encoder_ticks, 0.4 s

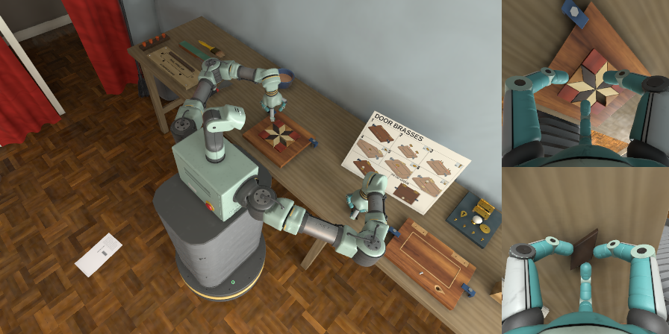R joints 94 74 -99 105 -122 102 43, 426 -446 829, 0 0 -100, -71 70 0, 31, tips 0 -28 132, 18 12 132, -18 11 132. L joints 95 36 -82 107 -130 114 13, 513 143 934, 18 -5 -98, 92 -34 19, 57, tips 0 37 138, 31 -18 138, -31 -18 138. Torso joints 262. Base. Camera -337 -496 1995, 42 38 -83, 71 -70 4
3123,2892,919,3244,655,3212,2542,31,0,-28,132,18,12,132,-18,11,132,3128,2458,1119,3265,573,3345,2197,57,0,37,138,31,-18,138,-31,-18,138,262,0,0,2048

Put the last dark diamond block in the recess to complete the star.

3176,2865,937,3275,652,3294,2536,14,0,-20,129,11,6,128,-11,5,128,3117,2546,1155,3310,554,3288,2196,57,0,38,139,31,-18,138,-31,-18,138,262,0,0,2048
